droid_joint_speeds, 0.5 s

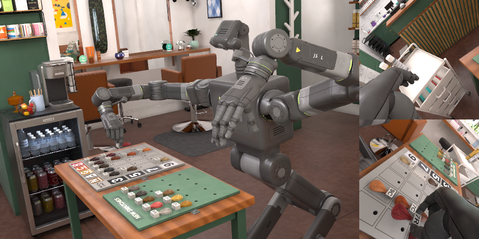R joints 79 80 -68 88 124 -89 -81, 400 -419 912, 1 0 -100, 0 100 0, 9, tips 15 31 124, 16 64 126, 7 45 63, -10 42 56, -22 42 51. L joints 3 111 30 98 105 -76 19, 439 432 1150, 0 0 -100, -100 0 0, 96, tips 15 12 123, 21 -106 124, 4 -106 125, -13 -107 122, -28 -104 102. Torso joints 225. Base. Camera 1007 1127 1430, -50 -83 -26, -84 53 -8

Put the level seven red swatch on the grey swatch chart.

[-0.03, 0.01, -0.01, -0.04, 0.00, 0.00, -0.07, 1.00, 0.003, 0.002, 0.001, 0.000, 0.000, 0.000, 0.000, 0.000, 0.000, 0.000, 0.002, -0.001, 0.000, 0.000, 0.000, 0.00, 0.00, 0.00, 0.00, 0.00, 0.00, 0.00, 0.00, 0.000, 0.000, 0.000, 0.000, 0.000, 0.000, 0.000, 0.000, 0.000, 0.000, 0.000, 0.000, 0.000, 0.000, 0.000, 0.000, 0.000, 0.000, 0.000]
